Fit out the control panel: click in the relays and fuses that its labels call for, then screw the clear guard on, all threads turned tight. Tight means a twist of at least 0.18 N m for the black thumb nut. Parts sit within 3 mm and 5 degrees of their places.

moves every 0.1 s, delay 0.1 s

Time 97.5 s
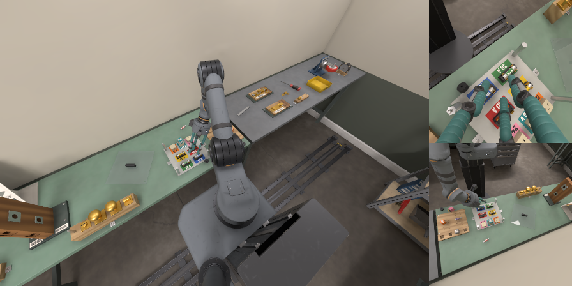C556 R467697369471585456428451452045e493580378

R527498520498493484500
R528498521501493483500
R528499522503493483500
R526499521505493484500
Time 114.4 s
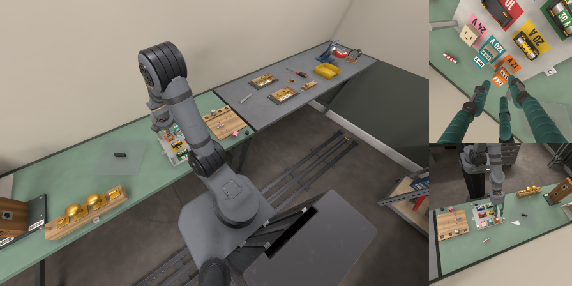C556 R427664383476590536550543425041e467549333

hold
hold
R500499503499508502488
R501497507497516504500
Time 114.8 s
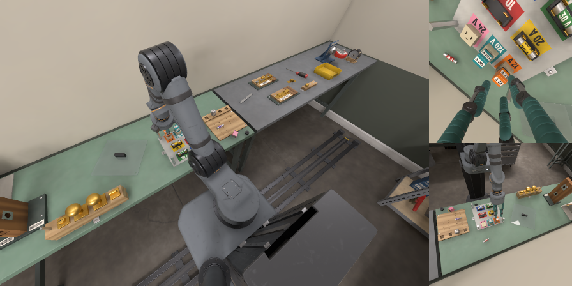C556 R427665384477590536549543424041e467549333

R501496508496521505500
R500496511495529507500
R501497515493537509500
R501499516494541511500
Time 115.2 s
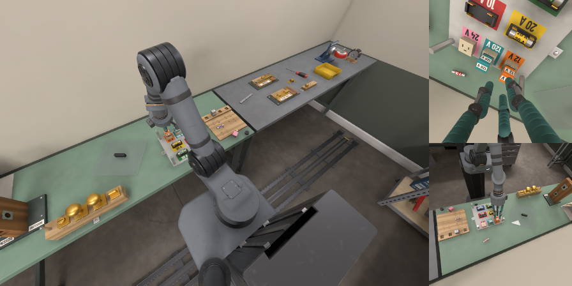C556 R428663388482591538512541409029e466549333

R501500516495542511500
R501501516496542511500
R501502517497542512500
R501503517498542512500
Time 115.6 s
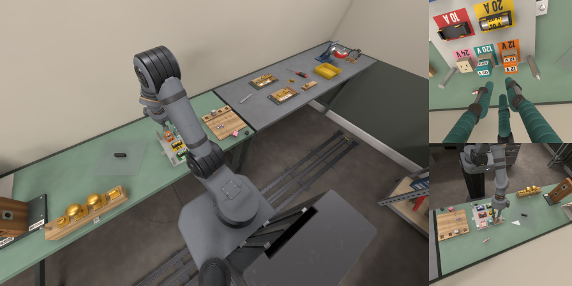C556 R428663395492592539448530420029e462552336

R501503516499542511500
R501503516501542511500
R501503516502541512500
R501502516503541512500
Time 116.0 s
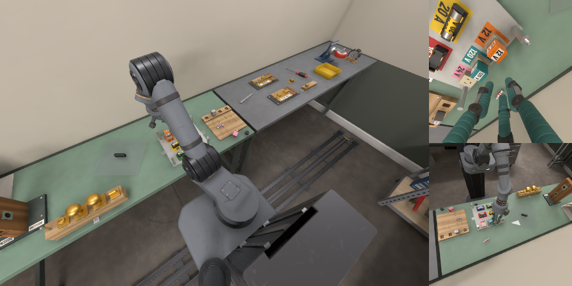C556 R429665402501591541406515468029e456557338

R502502517503542512500
R501503516504542512500
R501503516506541512500
R501503516507541512500
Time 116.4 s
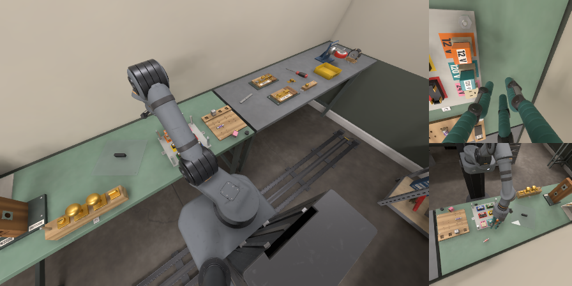C556 R430666409511591541405497531029e451563341

R501503516507541512500
R502503517508540512500
R501503516510540512500
R501503516511540512500
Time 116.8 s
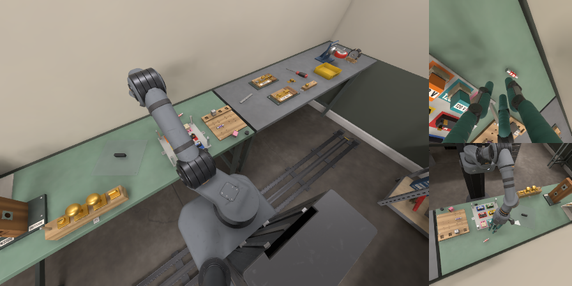C556 R431668416520589541444476579029e446570345

R501503516512540512500
R502504516512540513500
R501506516513539513500
R501508516514539512500
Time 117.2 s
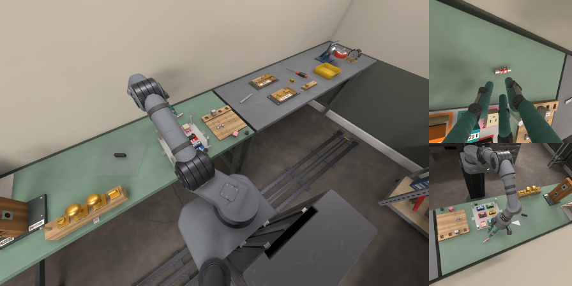C556 R431669423529586541505456589029e442580348

R501511516514537511500
R503515515511529509500
R504515512508520506500
R503508507505510503500
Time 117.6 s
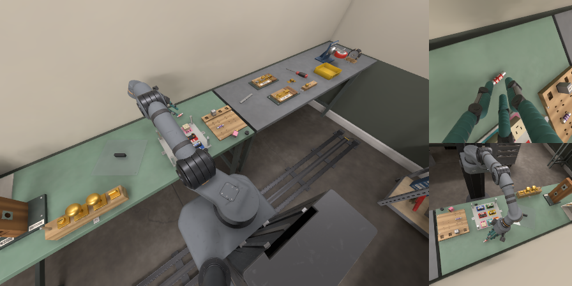C556 R433675429536584540552446566029e439595353

hold
hold
hold
R501502502
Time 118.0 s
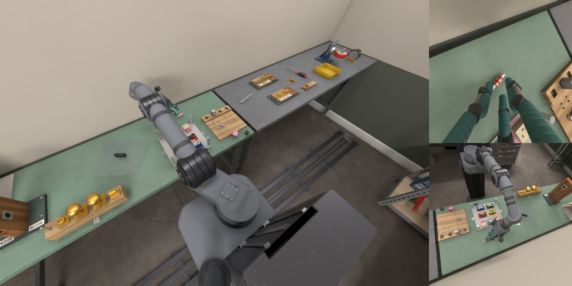C556 R433676431537583541557445561029e439599355

R504509505
R507516509499499500500
R508518510
R507516508
